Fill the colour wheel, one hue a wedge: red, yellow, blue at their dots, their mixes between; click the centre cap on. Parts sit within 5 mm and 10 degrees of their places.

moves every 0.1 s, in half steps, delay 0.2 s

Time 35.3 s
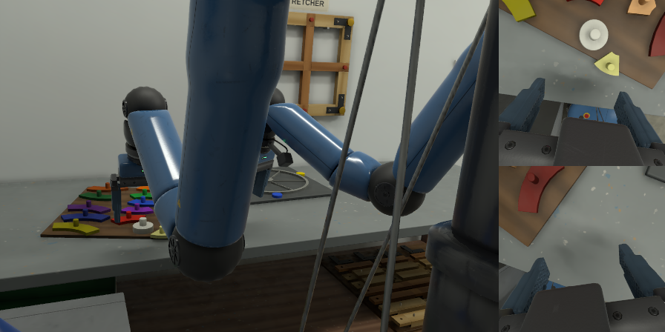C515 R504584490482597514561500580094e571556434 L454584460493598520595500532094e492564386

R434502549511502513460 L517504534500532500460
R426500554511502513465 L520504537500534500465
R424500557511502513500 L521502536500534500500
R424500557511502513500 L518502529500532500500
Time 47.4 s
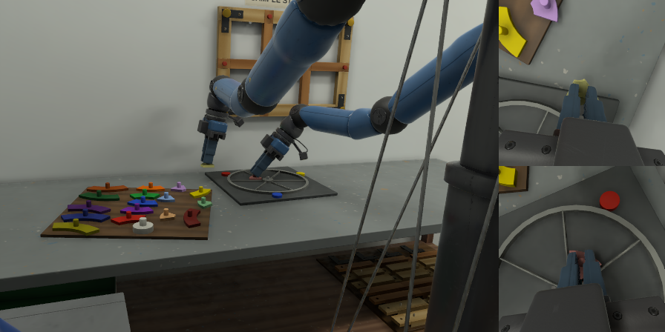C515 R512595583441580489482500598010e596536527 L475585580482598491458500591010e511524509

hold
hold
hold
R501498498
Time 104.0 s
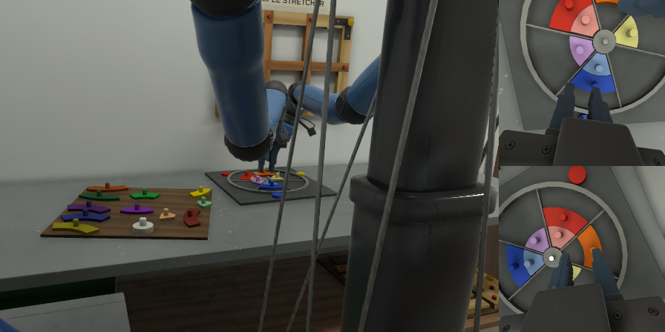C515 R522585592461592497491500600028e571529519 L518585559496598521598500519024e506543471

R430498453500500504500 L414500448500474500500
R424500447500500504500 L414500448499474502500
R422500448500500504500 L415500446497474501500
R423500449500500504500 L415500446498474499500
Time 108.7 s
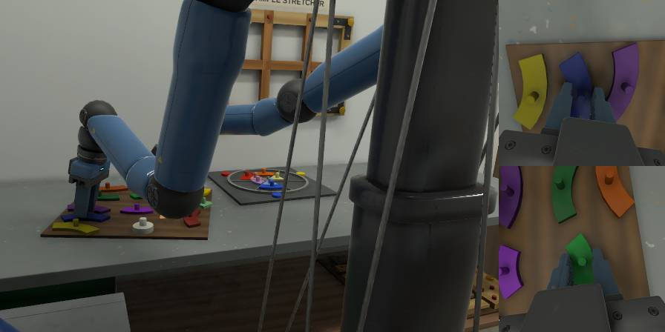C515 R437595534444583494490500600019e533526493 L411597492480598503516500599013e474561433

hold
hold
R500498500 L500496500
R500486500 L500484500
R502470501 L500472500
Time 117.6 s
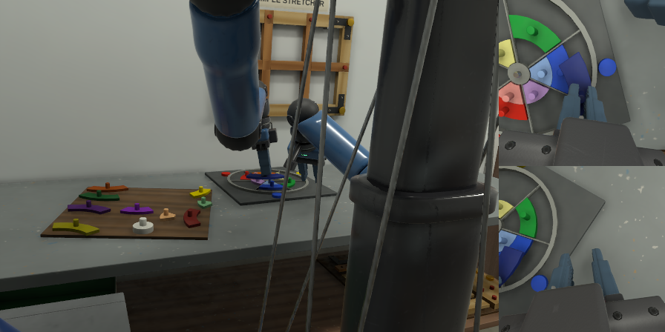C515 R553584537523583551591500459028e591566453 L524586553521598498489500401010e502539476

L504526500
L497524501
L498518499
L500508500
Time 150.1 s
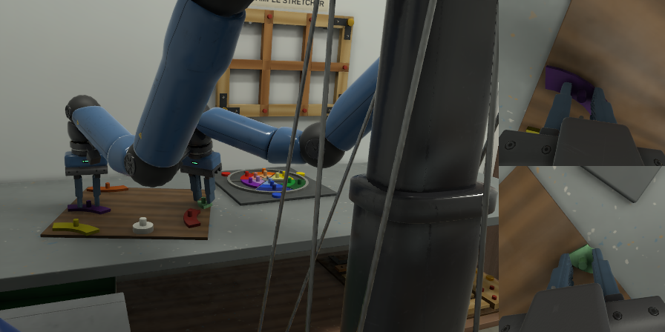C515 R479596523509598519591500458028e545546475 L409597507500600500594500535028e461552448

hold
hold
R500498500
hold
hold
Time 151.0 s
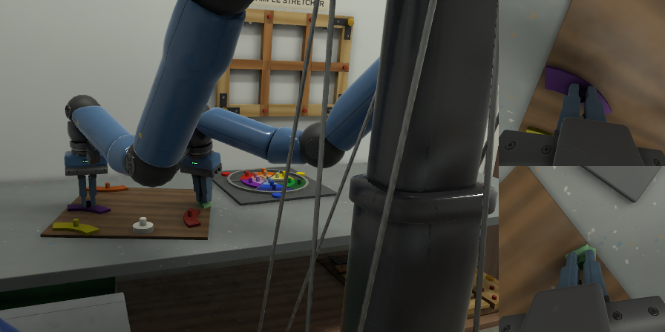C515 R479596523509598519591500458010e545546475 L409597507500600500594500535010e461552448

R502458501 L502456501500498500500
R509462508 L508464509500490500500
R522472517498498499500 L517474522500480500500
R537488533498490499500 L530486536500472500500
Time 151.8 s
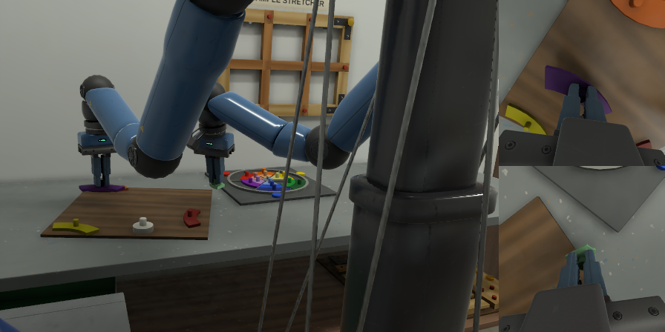C515 R490585533506598519596500471010e551549479 L418586518500600500580500559010e463549456

R568500562500462500500 L571498564503462499500
R568500562500462500500 L573500561502462501500
R568500562501462498500 L577498558500462500500
R565498563503462499500 L579498555500462500500
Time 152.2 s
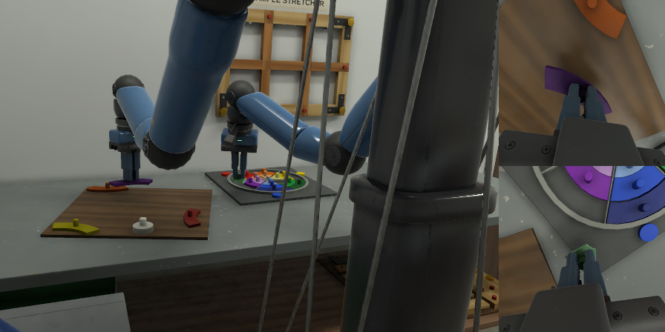C515 R505585547500598520600500499010e560552482 L434586533500600500560500580010e468546463

R568498562500462500500 L580500553501462498500
R569500561500462500500 L582500550501462498500
R566500561500462500500 L584498546500462500500
R566500561501464498500 L584498542502462501500
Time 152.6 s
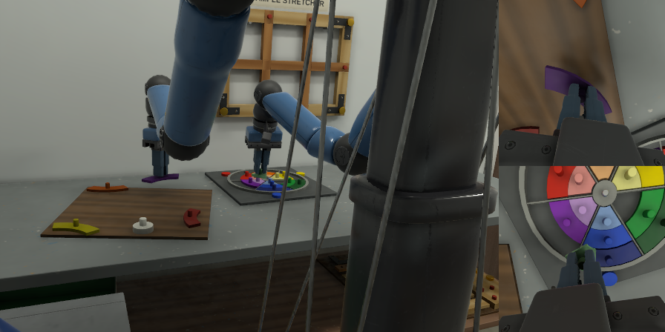C515 R518585559495598519597500525010e566553486 L449586543500600500538500592010e473544468

R568498562501464498500 L585500537500462500500
R562498557502462501500 L584498535501462498500
R555498548502462501500 L582498534501462498500
R540500535500462500500 L582500529500464500500
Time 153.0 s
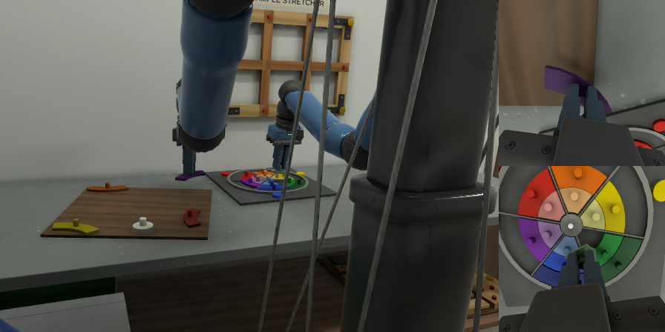C515 R532585572490598518586500551010e572551493 L468586552500600500510500599010e481540474

R524498523500462500500 L582498527500464500500
R511498509501462498500 L581498524502462501500
R502498501501464498500 L578498522500462500500
R498500496500464500500 L572500519501462498500
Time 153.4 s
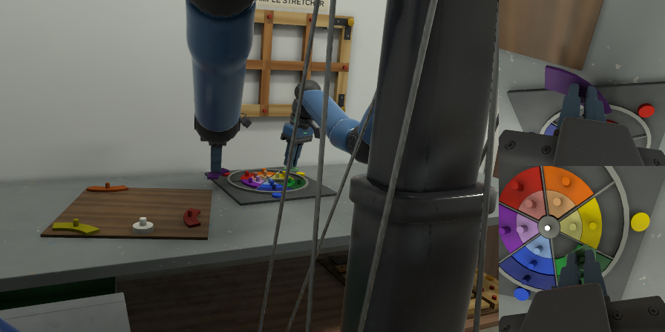C515 R540585579485598513565500576010e576549499 L488586560499600500478500598010e491535480

R499500497500462500500 L563498515501462498500
R499498497500462500500 L546500508500462500500
R499498497500462500500 L529498505500460500500
R499500497500462500500 L513500501500450500500
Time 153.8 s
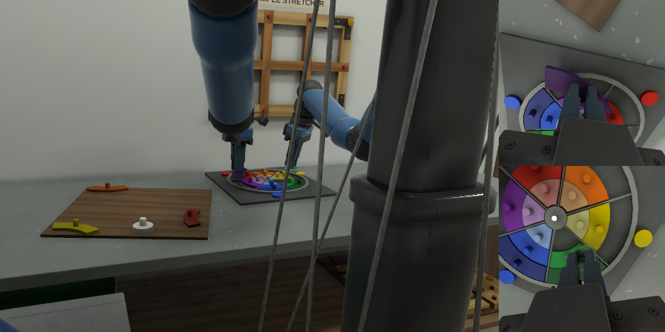C515 R540585579482598509541500591010e576548501 L502586563500600500451500587010e497532483

R499498497500464500500 L502498501500440500500
R499498497500464500500 L498498499500440500500
R499500497500462500500 L498500499500446500500
R499500497500462500500 L500508500500460500500
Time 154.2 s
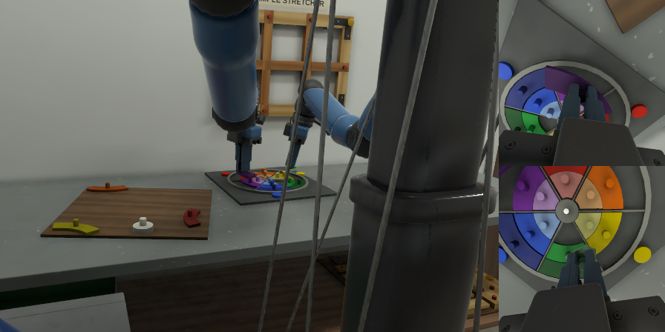C515 R540585578480598503514500599010e577546503 L503586563500600500420500560010e498531484

R499498497500462500500 L500514500500472500500
R493498496500462500500 L500520500502486501500
R484500491500464500500 L500524500
R473500487500470500500 L501522498500500500500
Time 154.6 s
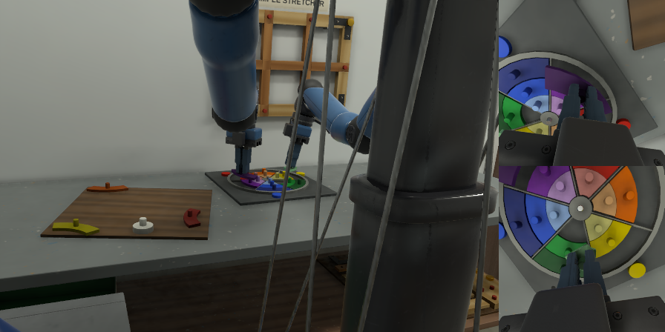C515 R539585578480598497485500599010e576544505 L503589563500600500409500541010e498531483

R467500485500478500500 L501516498
R470506487500488500500 L500508500
R479514492
R490522497
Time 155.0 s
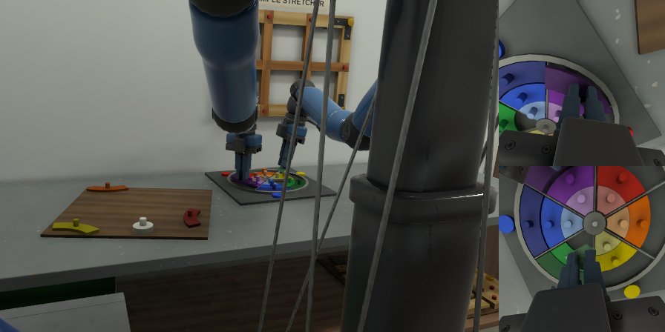C515 R533586575481598493468500595010e573543506 L503593563500600500409500541010e498531483

R497524498
R501522498
R501516498
hold
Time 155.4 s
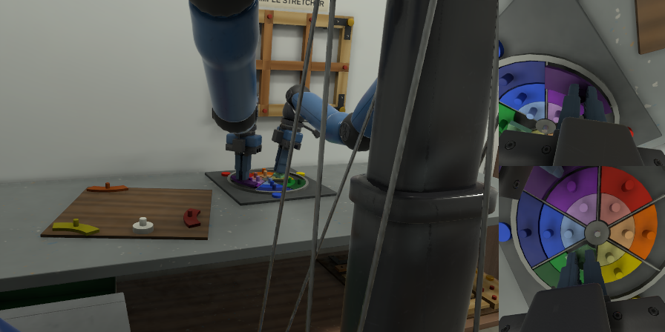C515 R532591575481598493468500595010e572543505 L503593563500600500409500541010e498531484

hold
hold
R500502500 L498500499
R499504502 L498502499
R499506502 L498506499
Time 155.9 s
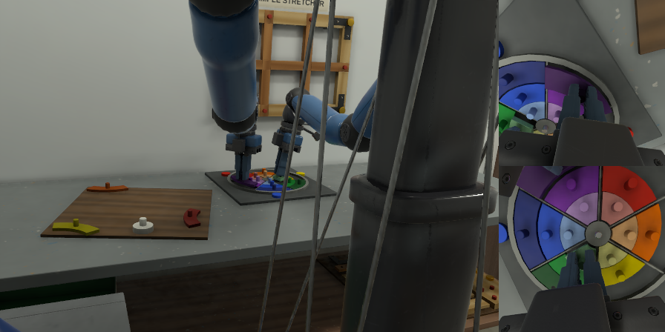C515 R532592575481598493468500595010e572543505 L503593563500600500409500541010e498531484

R500510500 L498510499
R501512498 L498512499
R500512500 L500512500
R500508500
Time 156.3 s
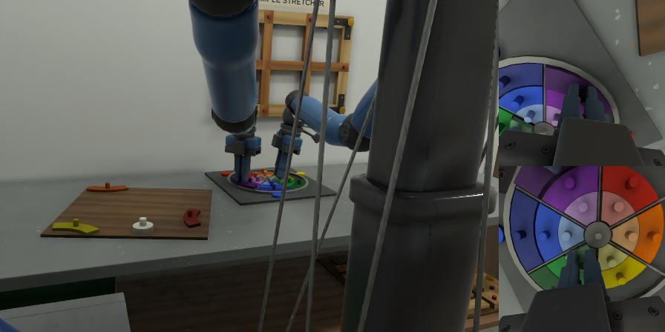C515 R532594575481598493468500595010e573544505 L503595563500600500409500541010e498531484

R500504500500500500511 L500502500500500500511
L500502500
hold
hold
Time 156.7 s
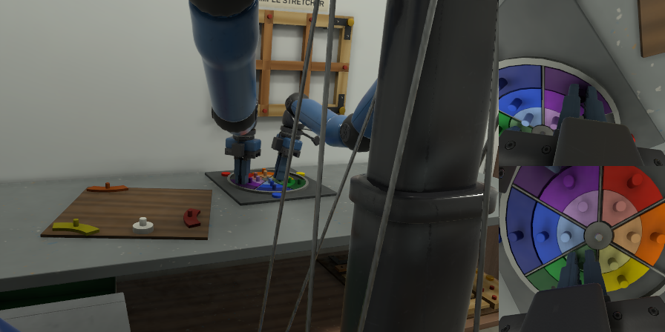C515 R532596575481598493468500595010e573543505 L503596563500600500409500541010e498531484

hold
hold
R501496498 L501496498
R501486498 L501486498
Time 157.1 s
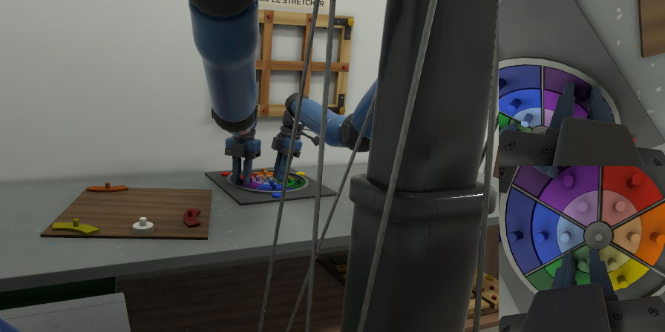C515 R531596575481598493468500595021e573543505 L503596563500600500409500541021e498531484

R500474500 L501472498
R500464500 L500462500
R500460500 L498460499
R500466500 L488466493500508500500
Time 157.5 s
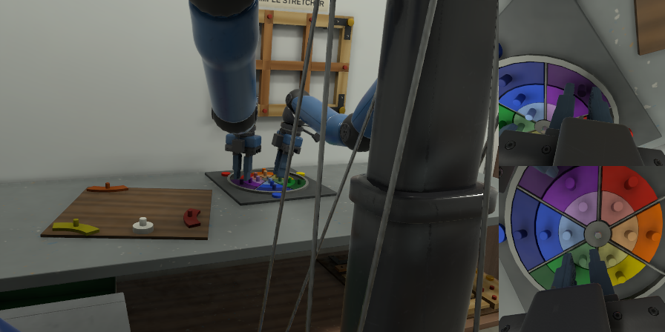C515 R532591575481598493468500595021e572543505 L503591563500600500409500541021e498531483

R498476499500500500507 L477476484499518502507
R499486497 L458488473496526502500
R498496496 L439496465496532502500
R491500492499502502500 L427500455496534502500
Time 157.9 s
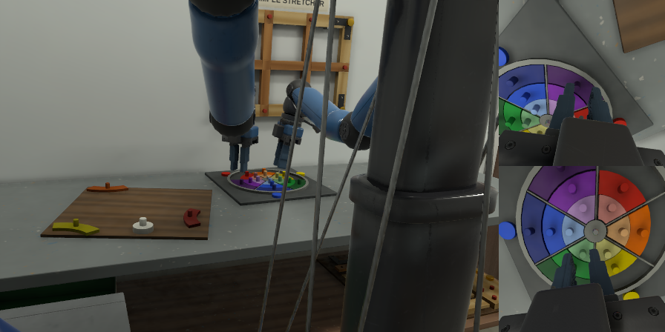C515 R532585575481598494468500595021e572543506 L498585560499600499414500551021e496534481

R477500484499506502500 L420500451496534502500
R459498471500512504500 L418500450496534502500
R442498460499514506500 L417500452495534504500
R431500451499514506500 L417500452495532504500
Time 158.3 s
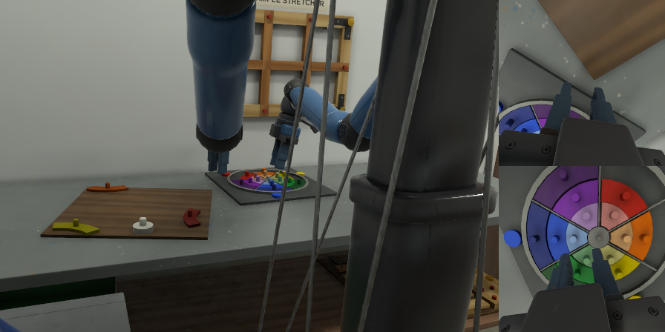C515 R526585572478597494472500596028e571544503 L481585550497600497430500572028e489542473

R424500447500514504500 L417500452497532505500
R421498445500514504500 L418500450497534505500
R421498445499514506500 L418500450498534503500
R423500446499514506500 L417500452498534503500
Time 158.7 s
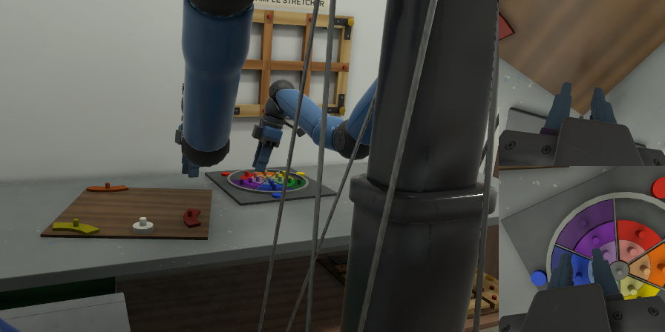C515 R510585560474597496483499599028e566547496 L462585539492600496451499587028e482548466

R424500444499514506500 L419500453497534505500
R424498444499512506500 L419498453497534505500
R423498446499512506500 L419498453499534506500
R423498446499514506500 L419500453500534504500
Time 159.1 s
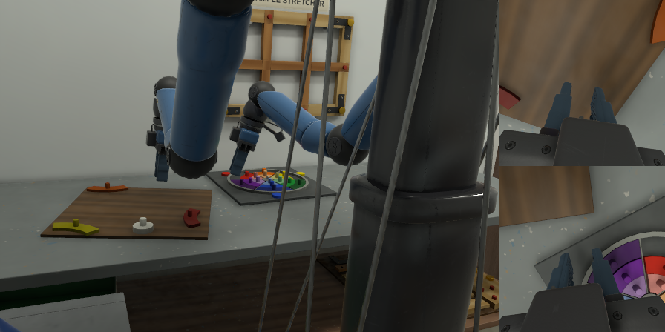C515 R493585548470595498493499600028e561549490 L444585529489599497475500597028e477551459

R421498445500514507500 L416500454500534504500
R422498448501514505500 L417500452499534506500
R423500449500514504500 L419498453499534506500
R430498450499514506500 L418498455500534504500
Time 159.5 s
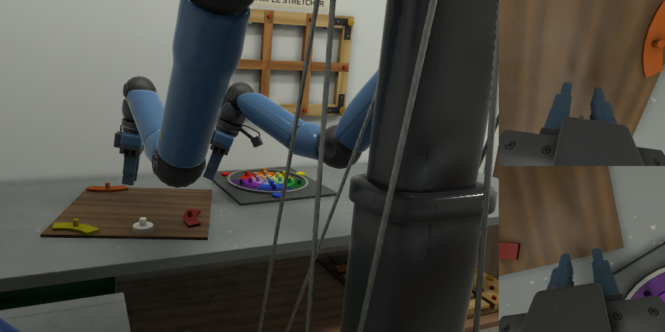C515 R476585536466594502504499600028e555549484 L426585518485599501500499600028e471554452

R438498455500514507500 L419500456500534504500
R454500468501512505500 L426500457501534505500
R472500481501508503500 L436498463501534505500
R487498490501504503500 L453498473500528504500
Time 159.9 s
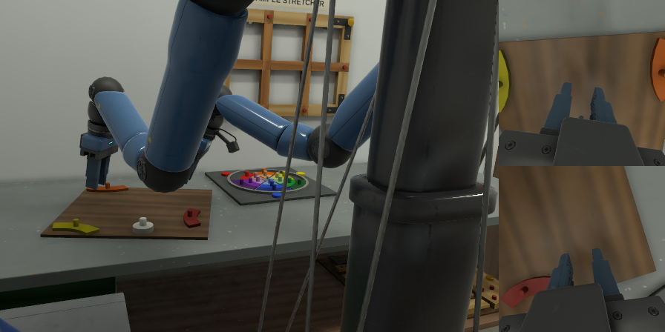C515 R463585527463593505513500599028e550548481 L410585510483598504523500597028e467554448

L470498485501520503500
L485500494501512503500
L497500498
hold
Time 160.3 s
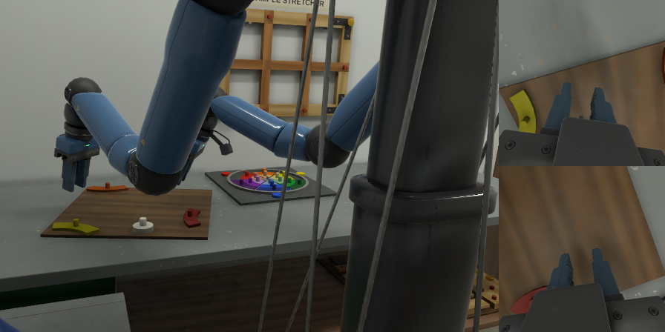C515 R460585526462592507516499599028e549547479 L401585504482598509541499591028e463554444

hold
B496500500
B484500500
B468500501
B455499501
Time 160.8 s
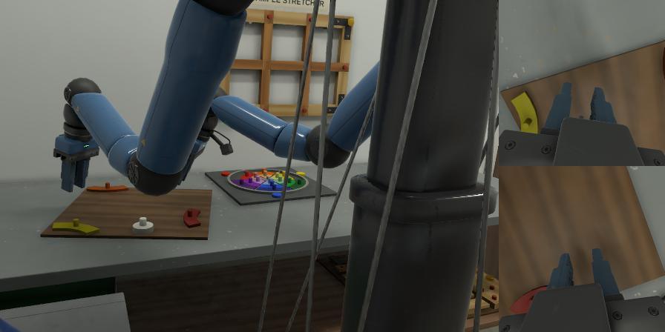C515 R461585525462592507516500599028e550547477 L401586504481598509542500591028e464555442

B449499501
B451499500
L501498498 B460500500
B475500500
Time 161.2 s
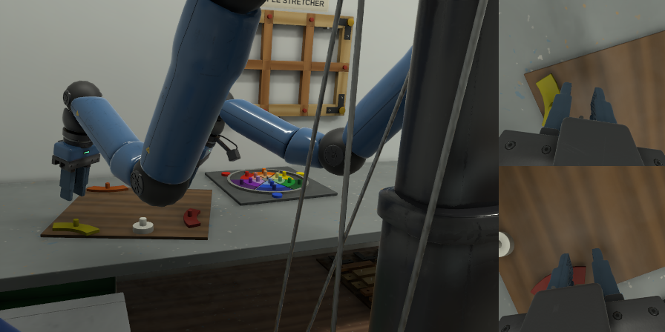C515 R468584506462592507516499599028e557547458 L408585484481598509541500591028e472555422

hold
hold
hold
hold
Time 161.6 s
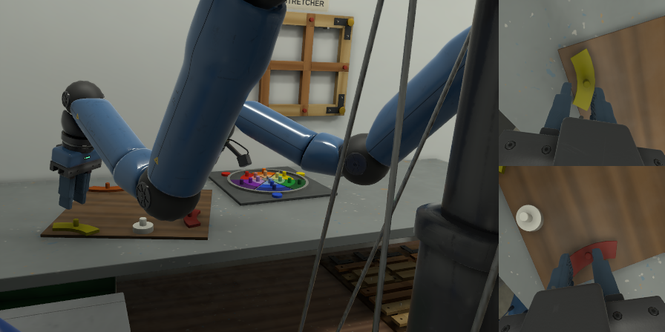C515 R471584497462592507516499599028e559547451 L412585475481598509541499591028e474555416

hold
hold
hold
hold
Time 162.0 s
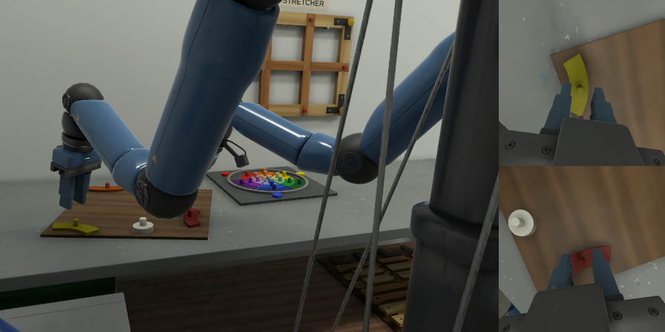C515 R471585499462592507516500599028e559547452 L411586477481598509541500591028e474555417

hold
hold
R501512498 L502512501
R502526497 L502526501
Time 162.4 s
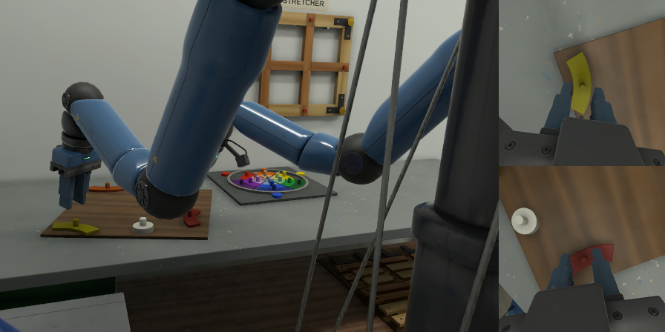C515 R471585498462592507516499599028e559547452 L411585476481598509541500591028e474555416

R503538499 L502538501
R502542501 L501542503
R502536501499502502500 L501536503
R500526500 L502526501
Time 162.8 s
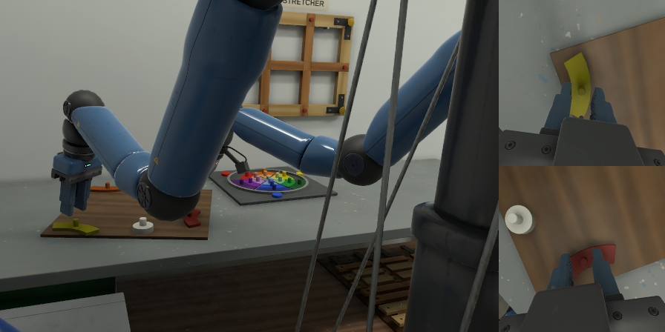C515 R471590498462592507516499599028e560548451 L411590477481598509541500591028e475555416

R501512498500500500500 L503512499
R501502498
L500498500
R500498500500500500472 L500500500500500500472
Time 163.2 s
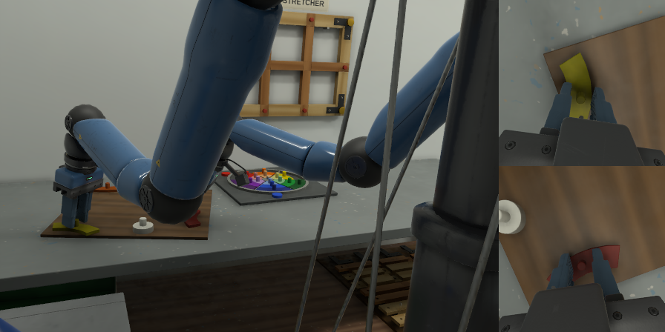C515 R471596498462592507517500599028e561549451 L411597477481598509541500591028e476556415

hold
hold
R500500500
hold
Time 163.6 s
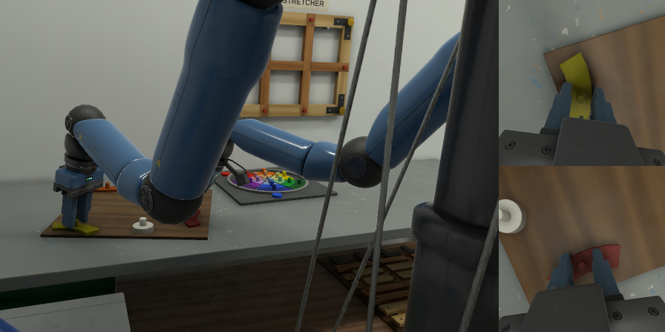C515 R471596498462592507517500599021e561549451 L411597477481598509541500591016e476556415

hold
R500498500 L500496500
R500486500 L500484500
R500470500 L500470500
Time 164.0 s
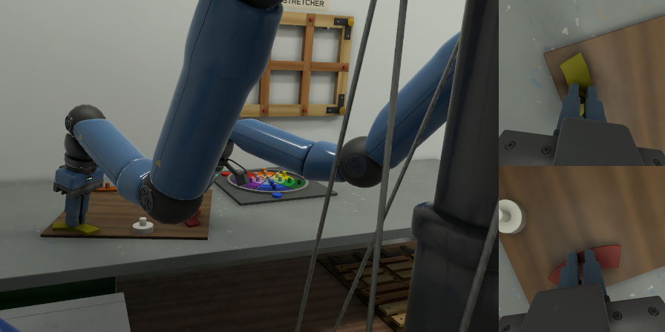C515 R471596498461592507517500599010e561549451 L412597477481598509541500591010e476556415

R500460500 L500460500
R502456501 L502456501500502500500
R502464513500506500500 L511464504500506500500
R503474527500514500500 L526476511500512500500
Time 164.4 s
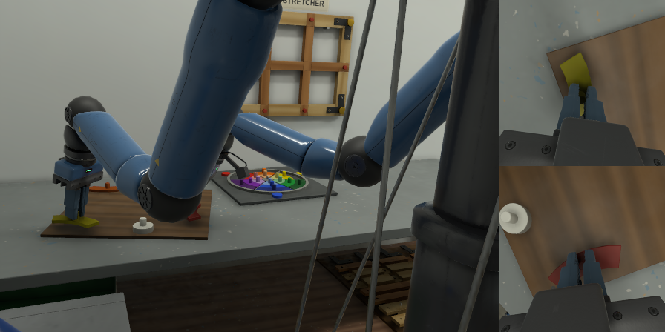C515 R471589498461592507517500599010e560548451 L411590477481598509542500591010e475555416

R507488548500518500500 L548486521498518499500
R509496568500522500500 L567496528498522499500
R510498582500524500500 L580500533500526500500
R511498588500526500500 L587500537500526500500
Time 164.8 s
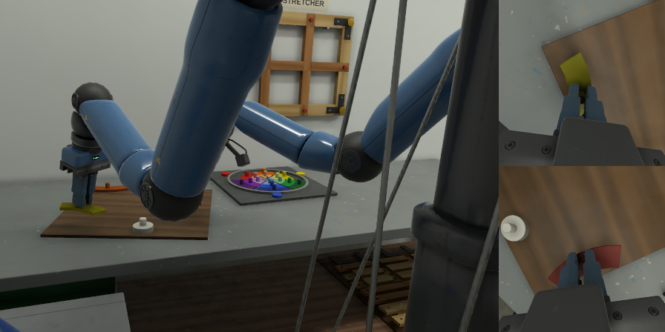C515 R472585506462592511527500596010e558545456 L419585481482598510551500586010e478556417

R514498591500526500500 L592500537500524500500
R512500590502524501500 L592500537501524498500
R512498583502524501500 L592498537501524498500
R511498573500524500500 L592500537500524500500
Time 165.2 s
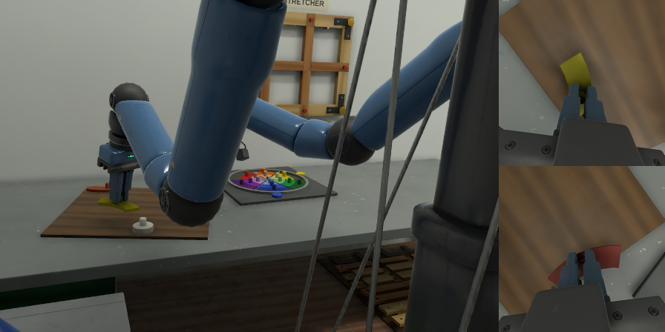C515 R474585523465592516543500590010e556540463 L436585488484598513565501576010e484558416

R507498555500520500500 L590500536500524500500
R505498535502516501500 L589498538501526498500
R503498515 L584498535501526498500
R502498504501502498500 L573500529500524500500
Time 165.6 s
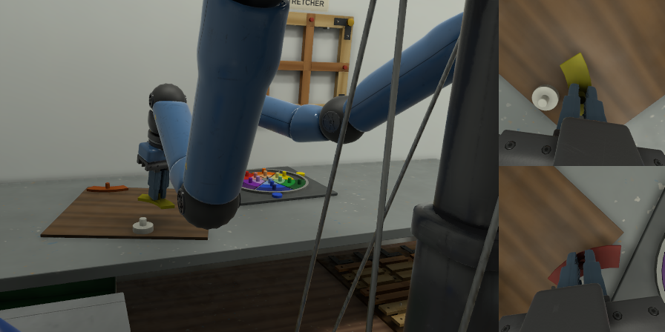C515 R476585539468592522558501582010e553531471 L456585496486598516578501563010e491559418

L555500521500520500500
R499500497500500500500 L536498514501516498500
R498500499 L517498507
hold
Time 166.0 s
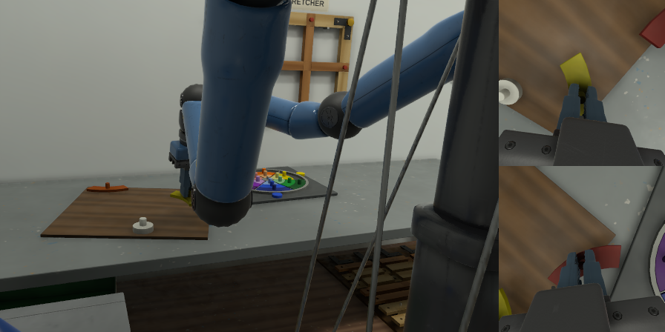C515 R477585541469592524561500579010e553530472 L472585502489598518588501548010e495558420

hold
hold
B501499500
B505495500
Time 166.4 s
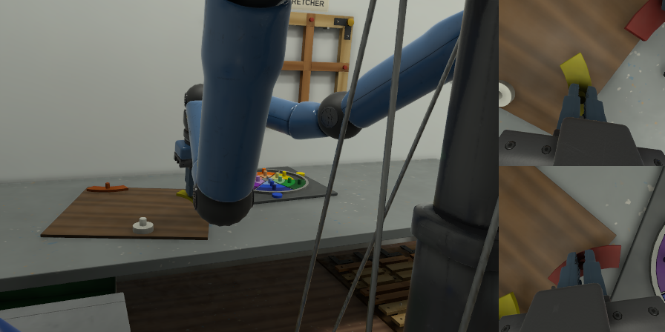C515 R477585541469592524561500579010e553530472 L474585503491598519589500545010e496558420

B510489500
B516483500
B521478500
R504502505 B526474499
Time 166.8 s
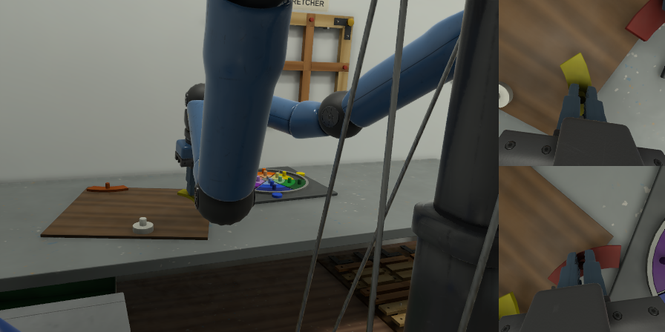C515 R478584544469592524561499579010e555530477 L475585506491598519589499545010e498558425

B529472499
B530470499
B530469500
B530469500
